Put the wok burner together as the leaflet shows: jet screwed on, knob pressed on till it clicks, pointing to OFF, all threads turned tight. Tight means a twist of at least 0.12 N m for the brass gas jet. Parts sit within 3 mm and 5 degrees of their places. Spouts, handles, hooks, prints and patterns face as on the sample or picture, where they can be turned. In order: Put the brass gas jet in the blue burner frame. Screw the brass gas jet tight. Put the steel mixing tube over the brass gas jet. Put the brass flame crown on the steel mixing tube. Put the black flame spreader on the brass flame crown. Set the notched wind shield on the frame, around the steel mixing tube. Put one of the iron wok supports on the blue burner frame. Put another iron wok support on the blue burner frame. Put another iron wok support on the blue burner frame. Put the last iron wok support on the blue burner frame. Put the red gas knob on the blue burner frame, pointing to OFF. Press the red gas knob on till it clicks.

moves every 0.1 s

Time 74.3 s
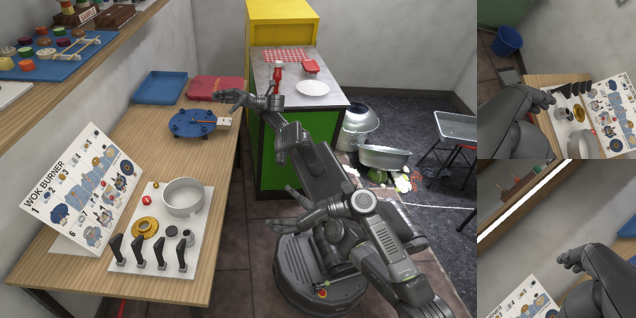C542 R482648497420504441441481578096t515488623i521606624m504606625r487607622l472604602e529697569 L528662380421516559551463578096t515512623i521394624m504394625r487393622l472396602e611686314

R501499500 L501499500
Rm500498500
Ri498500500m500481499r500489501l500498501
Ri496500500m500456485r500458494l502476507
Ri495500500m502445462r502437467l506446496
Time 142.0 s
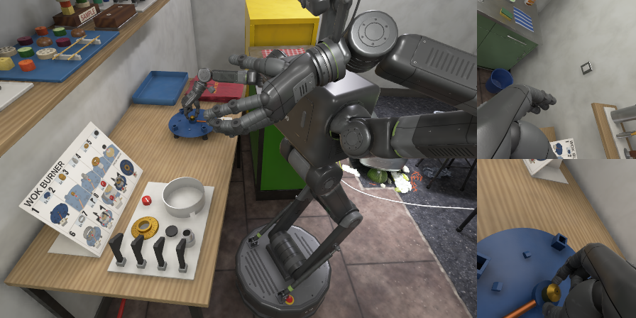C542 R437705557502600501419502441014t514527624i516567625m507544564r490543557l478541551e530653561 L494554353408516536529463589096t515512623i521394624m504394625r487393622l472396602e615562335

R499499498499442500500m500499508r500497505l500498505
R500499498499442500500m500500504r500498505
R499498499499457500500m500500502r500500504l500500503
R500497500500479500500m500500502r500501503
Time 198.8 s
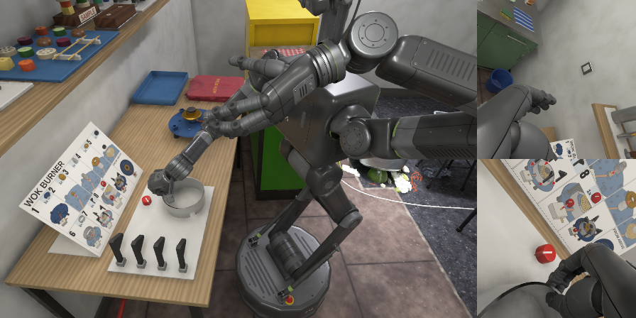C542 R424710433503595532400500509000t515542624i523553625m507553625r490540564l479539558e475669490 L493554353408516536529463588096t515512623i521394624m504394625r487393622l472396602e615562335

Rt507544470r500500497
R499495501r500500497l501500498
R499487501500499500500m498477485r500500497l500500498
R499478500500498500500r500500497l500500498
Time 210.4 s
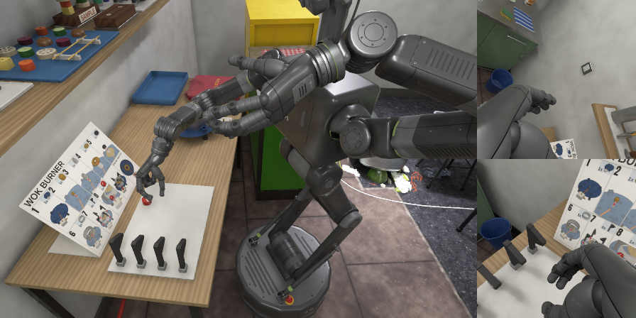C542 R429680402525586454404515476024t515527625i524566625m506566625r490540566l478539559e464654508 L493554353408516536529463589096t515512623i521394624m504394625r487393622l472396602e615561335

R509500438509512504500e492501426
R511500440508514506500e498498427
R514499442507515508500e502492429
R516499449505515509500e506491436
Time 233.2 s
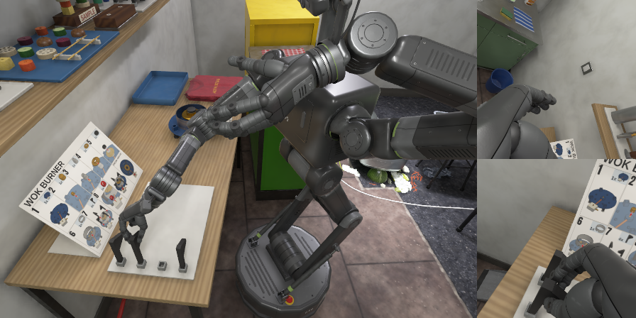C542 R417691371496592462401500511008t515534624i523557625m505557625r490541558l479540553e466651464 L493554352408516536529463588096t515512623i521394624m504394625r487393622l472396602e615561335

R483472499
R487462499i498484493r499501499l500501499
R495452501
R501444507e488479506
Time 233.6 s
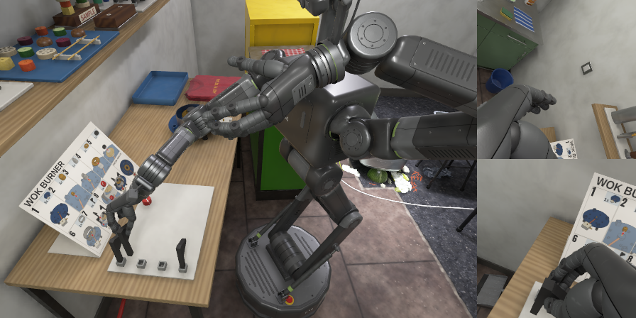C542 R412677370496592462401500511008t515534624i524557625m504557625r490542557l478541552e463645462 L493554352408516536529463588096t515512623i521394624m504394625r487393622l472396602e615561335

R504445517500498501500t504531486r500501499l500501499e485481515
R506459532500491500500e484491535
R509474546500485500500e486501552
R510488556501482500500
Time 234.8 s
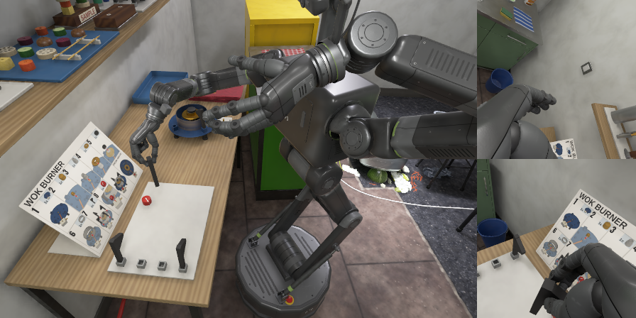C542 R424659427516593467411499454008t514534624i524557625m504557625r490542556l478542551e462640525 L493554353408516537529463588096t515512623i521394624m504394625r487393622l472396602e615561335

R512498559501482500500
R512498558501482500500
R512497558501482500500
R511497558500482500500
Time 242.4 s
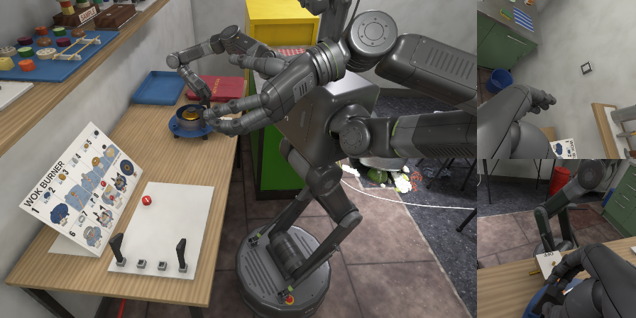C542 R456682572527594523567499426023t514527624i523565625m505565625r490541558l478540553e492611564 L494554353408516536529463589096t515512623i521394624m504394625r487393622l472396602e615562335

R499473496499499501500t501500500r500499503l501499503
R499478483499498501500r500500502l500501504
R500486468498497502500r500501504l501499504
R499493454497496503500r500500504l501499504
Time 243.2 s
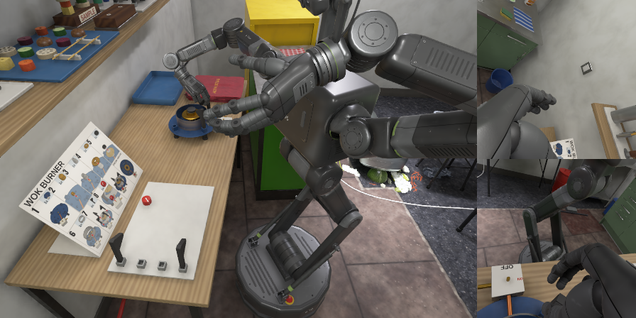C542 R455674541517597518575499434024t515527624i524566625m506566625r490541565l479539560e495604565 L494554353408516536529463589096t515512623i521394624m504394625r487393622l472396602e615562335

R499499439495494504500r500499501
R498499439495494504500
R498500439495495504500
R499500439495495504500
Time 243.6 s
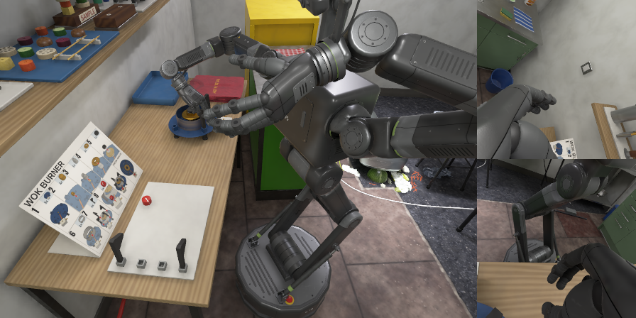C542 R455674517510599513580499440024t515527624i524566625m506566625r490540566l479539560e491612563 L494554353408516536529463589096t515512623i521394624m504394625r487393622l472396602e615562335

R499499439495494504500
R499499439495494503500
R498499439494494503500
R499500440494495503500
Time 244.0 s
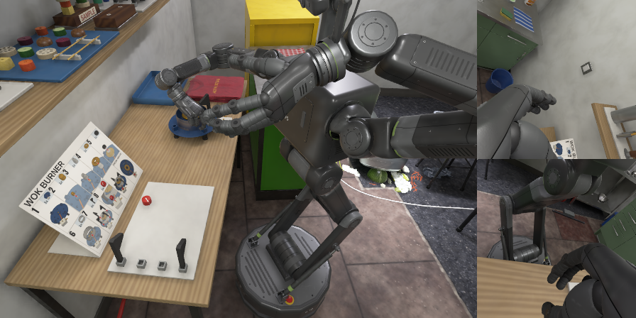C542 R455674493505600507585499447024t515527624i524566625m506566625r490540566l479539560e482625556 L494554353408516536529463589096t515512623i521394624m504394625r487393622l472396602e615562335

R499500439495494503500e474530469
R499499440495494503500e473526465
R499499440495494503500e474524462
R499500440494495503500e476522459
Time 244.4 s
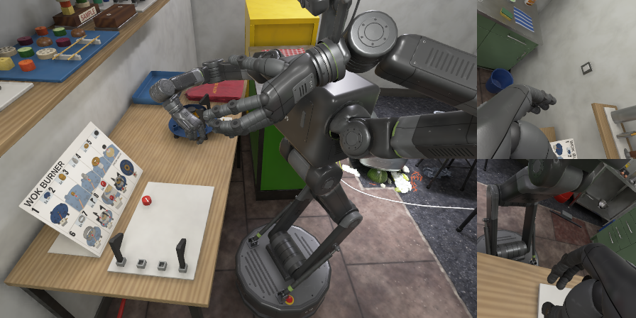C542 R455674469501600500589499454024t515527624i524566625m506566625r490540566l479539560e472636542 L493554353408516536529463589096t515512623i521394624m504394625r487393622l472396602e615562335

R499500439494495503500
R498499441494494503500
R499500441495494503500
R499500441495494503500
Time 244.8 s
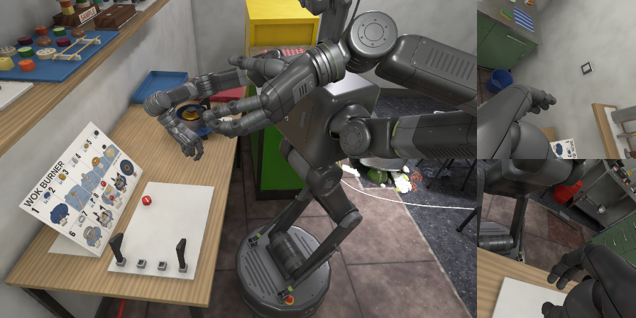C542 R454674445498600493592500462024t515527624i524566625m506566625r490540566l479539560e463643524 L493554353408516536529463589096t515512623i521394624m504394625r487393622l472396602e615561335

R499500440494495502500
R499499441494494502500
R499499441494494502500
R499499441494494503500
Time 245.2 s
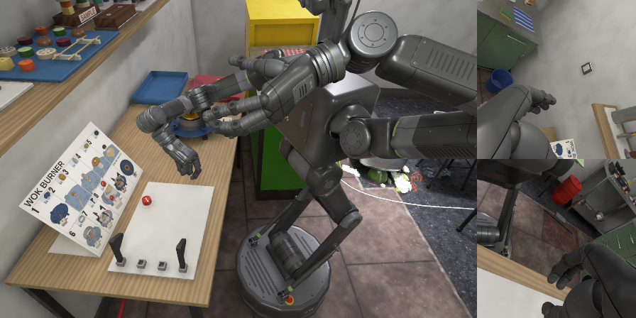C542 R454674421496599485595499469024t515527624i524566625m506566625r490540566l479539560e458646503 L493554353408516536529463589096t515512623i521394624m504394625r487393622l472396602e615561335

R499500442494495503500
R499500441493494502500
R499500442493494502500
R498499442494494502500e502489448
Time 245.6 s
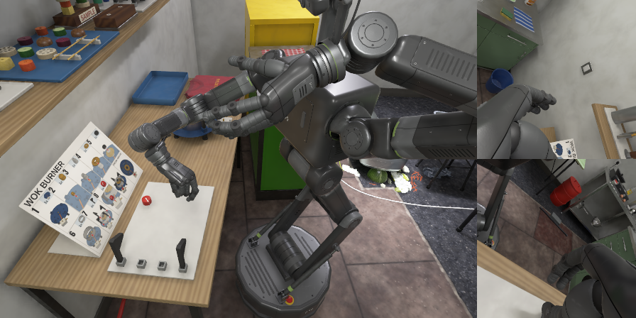C542 R454675397495597477597499477024t515527624i524566625m506566625r490540566l479539560e458645482 L493554352408516536529463588096t515512623i521394624m504394625r487393622l472396602e615561335

R498500442494495502500e504486448
R499501442493494502500e508484447
R499504445492493502500
R499509453493494502500
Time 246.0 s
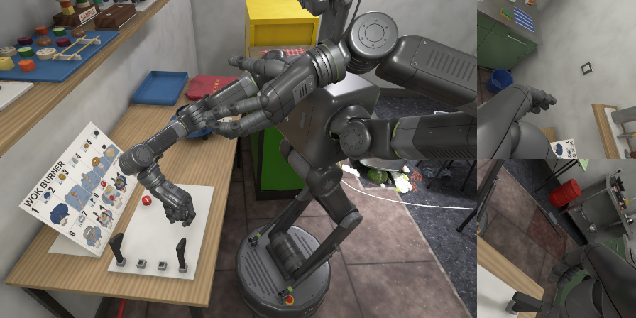C542 R453676374496595468599500486024t515527624i524566625m506566625r490540566l479539560e461639460 L493554352408516536529463588096t515512623i521394624m504394625r487393622l472396602e615561335

R499516464495496501500e513485463
R499521480496497501500e508490480
R499521494496498501500e502497494
R499514502
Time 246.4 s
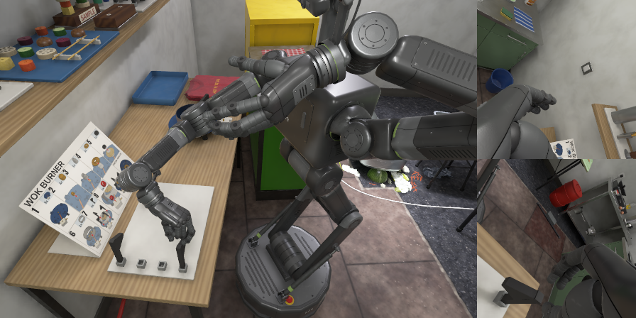C542 R453684366496593464599500490024t515527624i524566625m506566625r490540566l479539560e465635450 L493554352408516536529463588096t515512623i521394624m504394625r487393622l472396602e615561335

hold
hold
hold
hold
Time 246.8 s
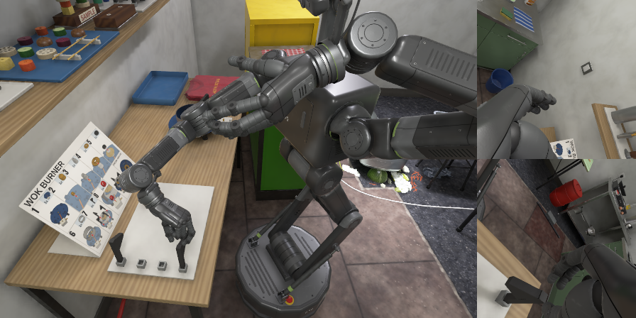C542 R453684366496593463599500490024t515527624i524566625m506566625r490540566l479539560e464636451 L493554352408516536529463588096t515512623i521394624m504394625r487393622l472396602e615561335

hold
R501499502
R501499504
hold
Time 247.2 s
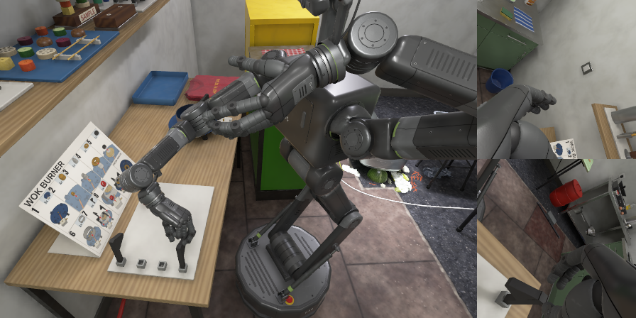C542 R453684367496593463599500490024t515527624i524566625m506566625r490540566l479539560e464636451 L493554352408516536529463588096t515512623i521394624m504394625r487393622l472396602e615561335

hold
hold
R500508501500499500500
R500516501e502499496
R500523501e502499496
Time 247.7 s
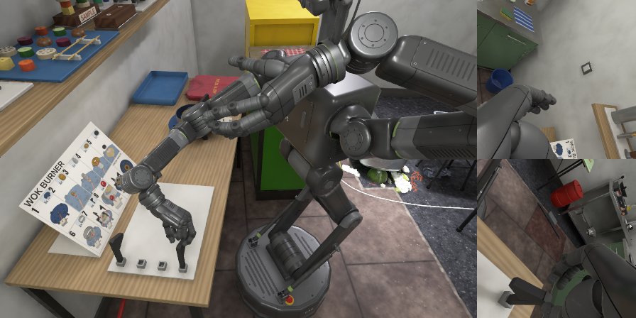C542 R454688367497593463600500491024t515527624i524566625m506566625r490540566l479539560e465637451 L493554352408516536529463588096t515512623i521394624m504394625r487393622l472396602e615561335

R500522501e501499496
R500520501e503501496
R500515501e503500496
R500508501e502499497
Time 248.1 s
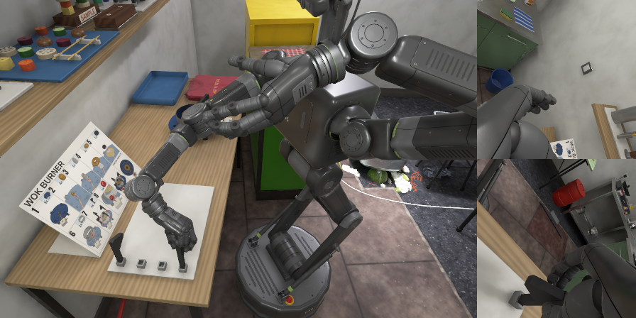C542 R453696367496593463600500490024t515527624i524566625m506566625r490540566l479539560e465637450 L493554352408516536529463588096t515512623i521394624m504394625r487393622l472396602e615561335

hold
hold
hold
Rt500503500i500497500m500498500
Rt500505500i500495500m500495500
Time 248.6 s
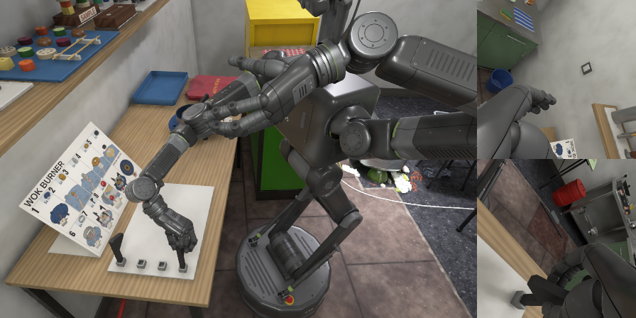C542 R453696367496593463600500491023t515528624i524565625m506566625r490540566l479539560e465636449 L493554352408516536529463588096t515512623i521394624m504394625r487393622l472396602e615561335

Rt500505500i500495500
Rt500505500i500494500m500495500
Rt500504500i500495500m500495500
Rt500505500i500494500m500495500
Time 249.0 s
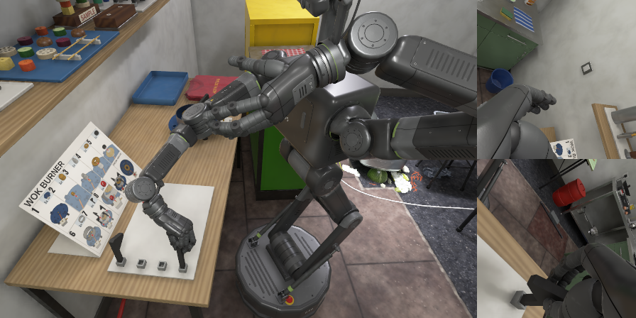C542 R453696367496593463600500491012t515533625i524559626m506560625r490540566l479539560e465636449 L493554352408516536529463588096t515512623i521394624m504394625r487393622l472396602e615561335

Rt500501500i500498500m501500500
Rt501513495i498494497m500495497r500500499l500500499
Rt503525490i497488495m499490495r500500497l501500497
Rt504533485i497484493m499486493
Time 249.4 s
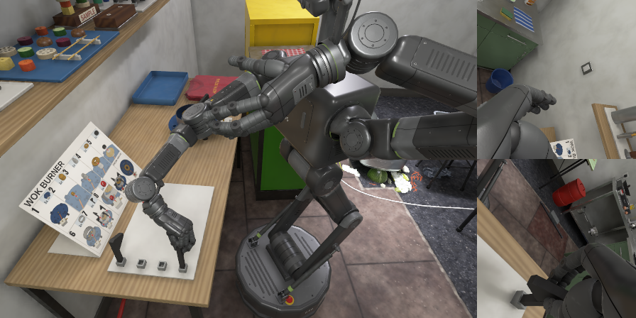C542 R453697367496593463600500490009t515534624i523558626m506558625r490540565l479539558e466636449 L493554352408516536529463588096t515512623i521394624m504394625r487393622l472396602e615561335

Rt504531486m499486493r500500497l501501497
Ri497483493r500500497l501500497
R500498502m499486493r500500497l500500498
R500492502r500500497l500500498
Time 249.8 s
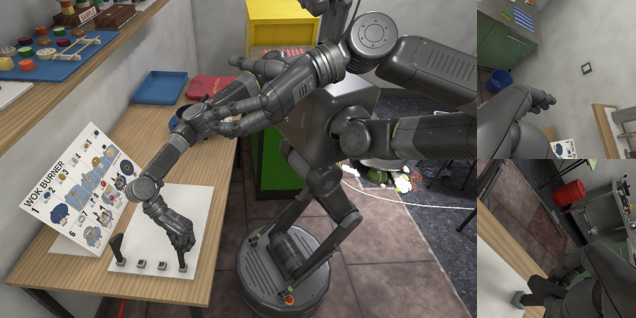C542 R453696367497593463600500490008t515535624i524558626m506558625r491540560l479539555e465636449 L493554352408516536529463588096t515512623i521394624m504394625r487393622l472396602e615561335

R500484503
R501478503500501500500r500501497l500501498
R501477505500502500500e489489512
R499480513500503500500
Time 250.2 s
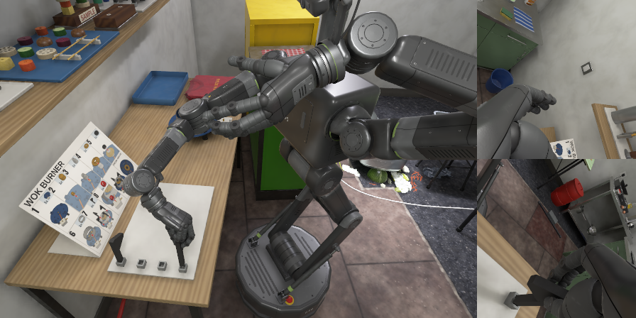C542 R453689368496593464599500489008t515535624i524558625m506558625r491541558l479540552e463634453 L493554352408516536529463588096t515512623i521394624m504394625r487393622l472396602e615561335

R497483524500504500500r499501499l500501499
R496488534500509500500
R495490540500514500500
R495491548500518499500r500501499l500501499
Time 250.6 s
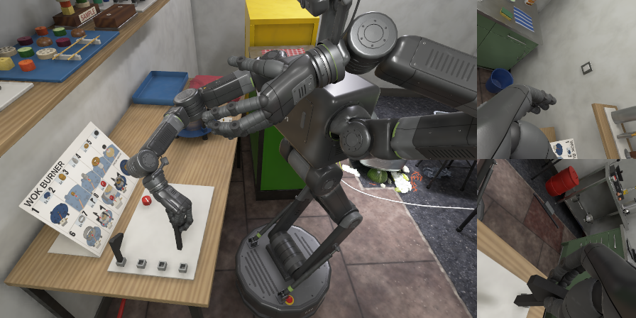C542 R451685381490593465597501475008t515535624i524558625m506558625r490541557l478541552e455634470 L493554352408516537529463588096t515512623i521394624m504394625r487393622l472396602e615561335

R495491555500519499500e489499572
R495491559500518499500e494495573
R495491559501517500500e500493569
R494491558501517499500e506493566
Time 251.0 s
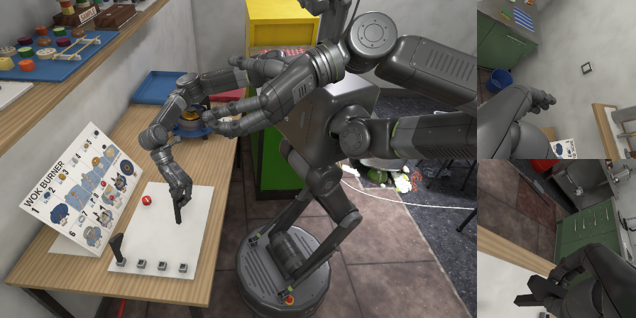C542 R448682404482593469587500451008t515535624i524558625m506558625r490542556l478542551e452633499 L493554353408516537529463588096t515512623i521394624m504394625r487393622l472396602e615562335

R494491558501517499500e511491565
R493491558500517499500e515489562
R493492558500517500500e519488559
R493492559501517500500e524487558
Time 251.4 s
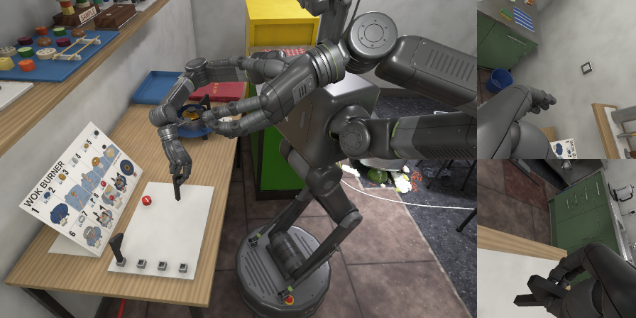C542 R445679427476594474573500432008t515535624i524558625m506558625r490542556l478542551e458629524 L493554353408516537529463588096t515512623i521394624m504394625r487393622l472396602e615562335

R493492558501517499500e527484554
R493491558501517499500
R493491558500517499500
R493492557500517499500
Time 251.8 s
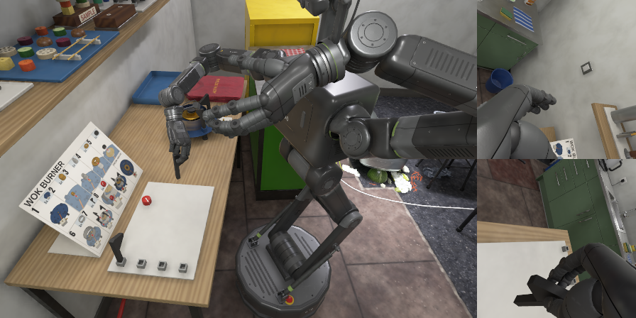C542 R442676450472594481556500417008t515535624i524558625m506558625r490542556l478542551e469622545 L493554353408516537529463588096t515512623i521394624m504394625r487393622l472396602e615562335

R492492557501517499500
R492492557501517499500
R492491557501517500500
R492492556500517500500
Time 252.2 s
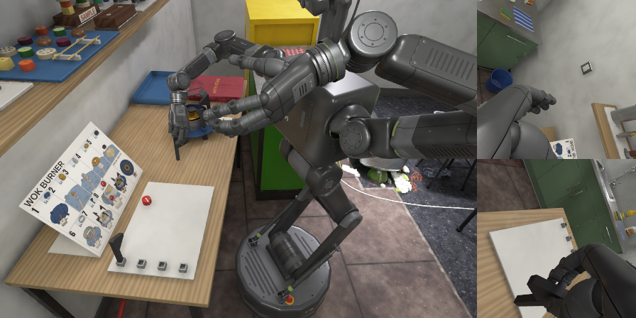C542 R438673473469594488535500406008t515535624i524558625m506558625r490542556l478542551e485614560 L493554353408516537529463588096t515512623i521394624m504394625r487393622l472396602e615562335

R492492557500517499500
R492492557501518499500
R492491557501518499500
R492492556501517499500e536483513
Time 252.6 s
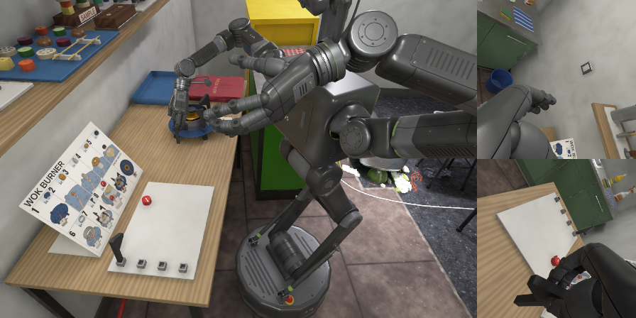C542 R435670497468595496511500401008t515535624i524558625m506558625r490542556l478542551e500605568 L494554353408516536529463589096t515512623i521394624m504394625r487393622l472396602e615562335

R491492556500517499500
R491492556500517499500
R491492557500517499500
R491491556501517500500
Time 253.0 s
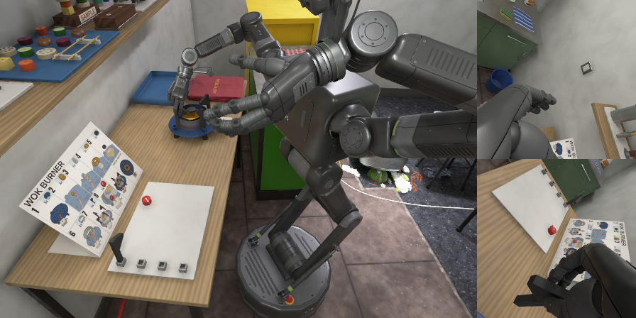C542 R432668520469595503488499401008t515535624i524558625m506558625r490542556l478542551e512600571 L494554353408516536529463589096t515512623i521394624m504394625r487393622l472396602e615561335

R491491556501518500500e521496503
R491491556500518499500
R492492556500517499500
R491491557500517499500
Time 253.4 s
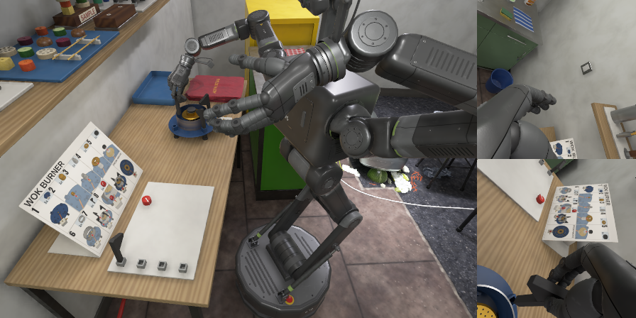C542 R428665543471595510465499406008t515535624i524558625m506558625r490542556l478542551e520598572 L494554353408516536529463589096t515512623i521394624m504394625r487393622l472396602e615562335

R491492555501518500500
R491493554500519500500
R492495552500519499500
R492501549500519499500
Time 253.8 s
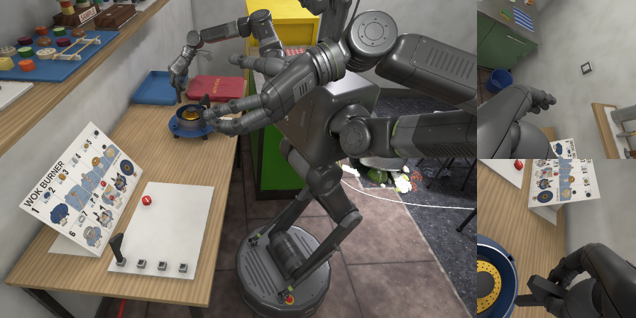C542 R425663565476596516442499419008t515535624i524558625m506558625r490542556l478542551e522598572 L494554353408516536529463589096t515512623i521394624m504394625r487393622l472396602e615562335

R493509542501518499500
R495522527501515500500
R497531513500513500500
R498532502500510500500
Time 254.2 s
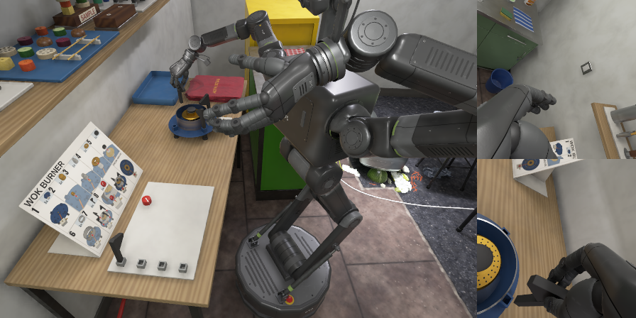C542 R423671575480596520428499431008t515535624i524558625m506558625r490542556l478542551e520599572 L494554353408516536529463589096t515512623i521394624m504394625r487393622l472396602e615562335

R499525499501508500500
R500513497501505500500
hold
hold
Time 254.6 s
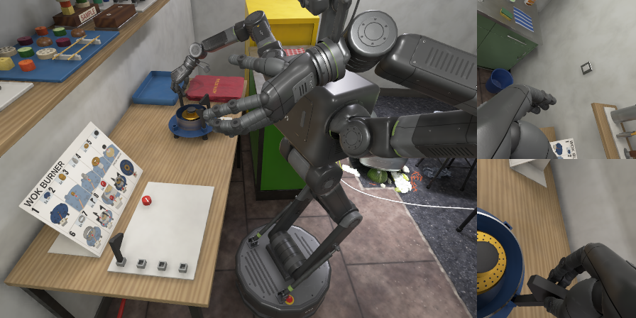C542 R423678575482596522423500437008t515535624i524558625m506558625r490542556l478542551e518600572 L494554353408516536529463589096t515512623i521394624m504394625r487393622l472396602e615562335

R500498499
hold
R498499498
R497501497499500501500
R497501496i496482492r500501500
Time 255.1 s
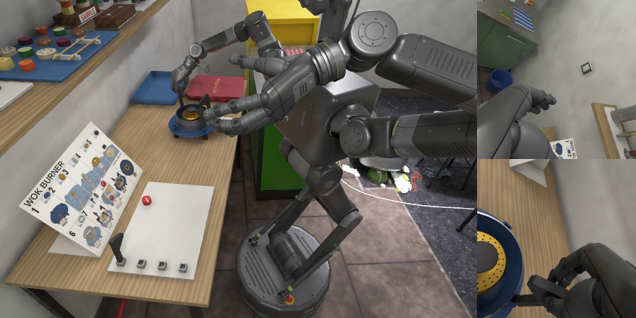C542 R423679575481596522423499437008t515535624i524558625m506558625r490542556l478542551e518600572 L494554353408516536529463589096t515512623i521394624m504394625r487393622l472396602e615562335

R499501497
R500501498
R500503499
R499504499
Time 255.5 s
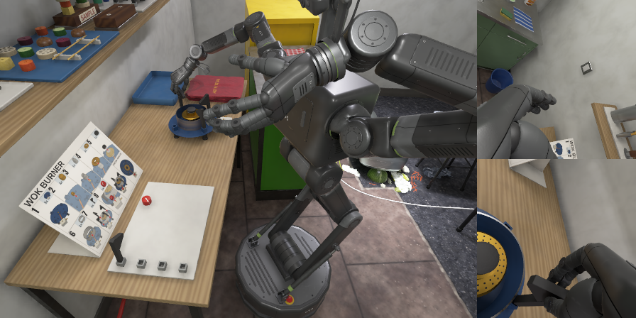C542 R423680575481596521423499437008t515535624i524557625m506558625r490543556l478542551e518601572 L494554353408516536529463589096t515512623i521394624m504394625r487393622l472396602e615562335

R499504498
R500504498500500500500
R500504498
R500504499
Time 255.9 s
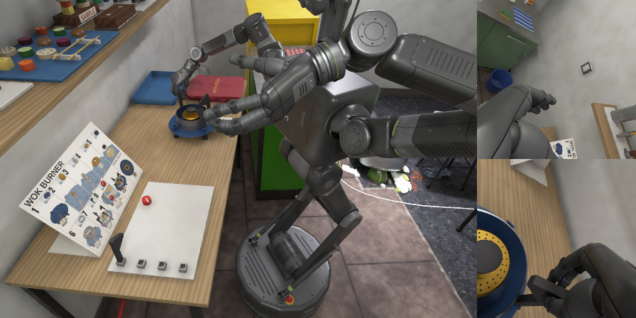C542 R423683575481596521423498437008t515535624i524557625m506558625r490543556l478542551e517602572 L493554353408516536529463589096t515512623i521394624m504394625r487393622l472396602e615562335

R499504498
R499504498
R500504498
R500504499
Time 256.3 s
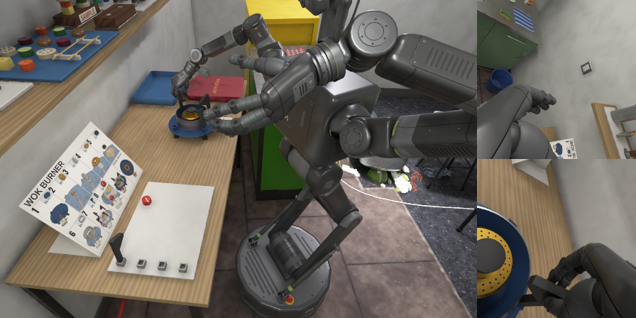C542 R423685575481596521423498437008t515535624i524557625m506558625r490543556l478542551e516603572 L494554353408516536529463589096t515512623i521394624m504394625r487393622l472396602e615562335

R500504499
R500504499
R499504499
R499503499
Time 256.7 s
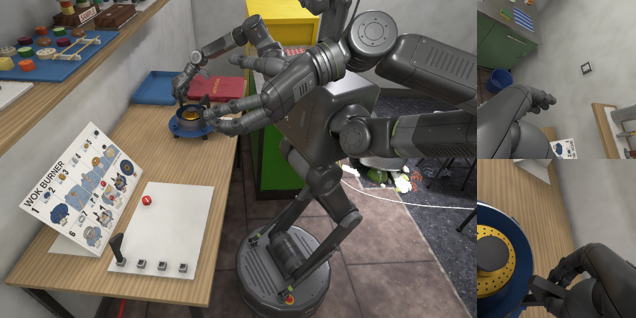C542 R423687575480596521423498437008t515535624i524557625m506558625r490543556l478542551e516603572 L494554353408516536529463589096t515512623i521394624m504394625r487393622l472396602e615562335

R499498499
R500498499
hold
hold
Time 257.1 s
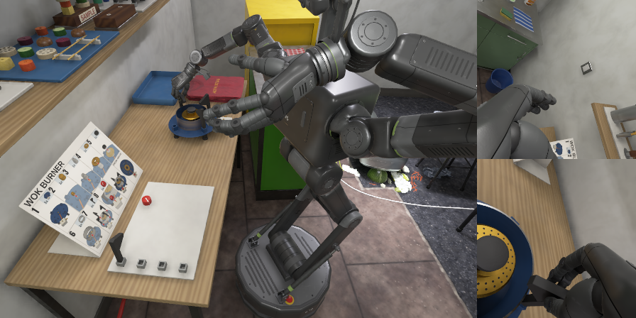C542 R423687575481596521423498437008t515535624i524557625m506558625r490543556l478542551e516603572 L493554353408516536529463589096t515512623i521394624m504394625r487393622l472396602e615561335

hold
hold
Rt505529487i496483493
Rt502515495i498492497m500493497
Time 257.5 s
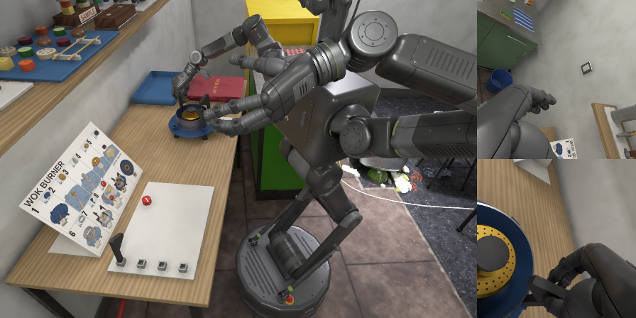C542 R423687575481596521423498437008t515535624i524557625m506558625r490543556l478542551e516603572 L494554353408516536529463589096t515512623i521394624m504394625r487393622l472396602e615562335

Rt499500500i500501500m500500501
Rt500499500m500501500
Rt500499500i500501500m500502500
Rt500499499i500502499m500502499
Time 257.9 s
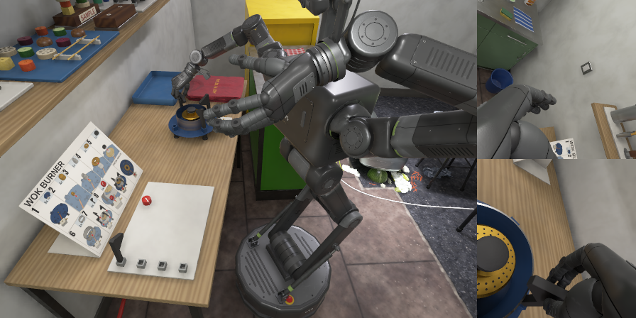C542 R423687575481596521423498437012t515532625i525559626m506560625r490543556l478542551e516603572 L494554353408516536529463589096t515512623i521394624m504394625r487393622l472396602e615562335

R499497499t500498500i500503500m500503500
R499489499t500494500i500507500m500506500r500499504l500500502
R500481499t500495500m500505500l501498505
R500475498t500497500i499504500r500497504l501497504
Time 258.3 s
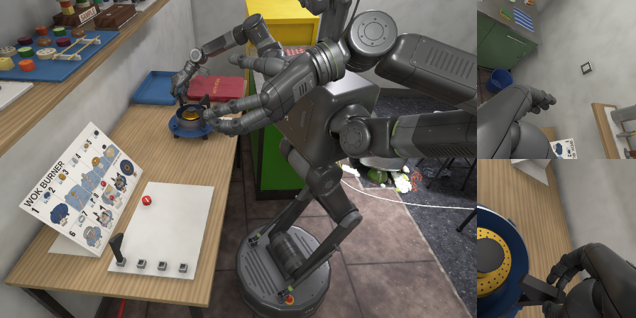C542 R422684575480596521423498437021t515528624i524564625m506564625r490542558l478542552e517602572 L493554353408516536529463589096t515512623i521394624m504394625r487393622l472396602e615562335

R500474496499501499500r500499505l500498505
R498479484r500499505l500500503
R496486471498503499500r500500504l500500503
R493493456497505497500
